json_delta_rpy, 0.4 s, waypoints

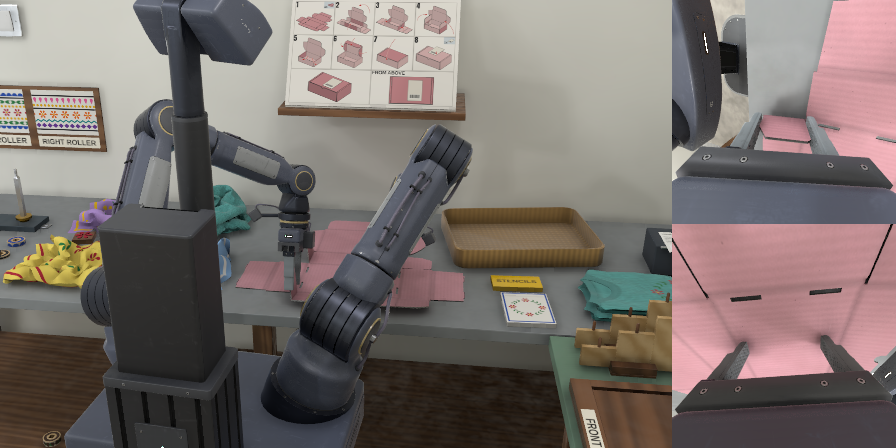R 510 -170 17, -3 38 -93, -100 -8 0, 100. L 392 -19 41, -30 -2 -95, 95 7 -30, 60. Base. Camera -1016 -443 801, 90 21 -39, 22 -98 -1

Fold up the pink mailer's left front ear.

{"right": {"position": {"x": -2.3, "y": -0.5, "z": -17.6}, "rotation": {"roll": -0.4, "pitch": 0.1, "yaw": 0.0}}, "left": {"position": {"x": 20.1, "y": 0.6, "z": 5.0}, "rotation": {"roll": -2.5, "pitch": 26.1, "yaw": -0.8}, "grip": 0.52}, "base": {"forward": 0.0, "left": -0.1, "turn_left": 0.0}}
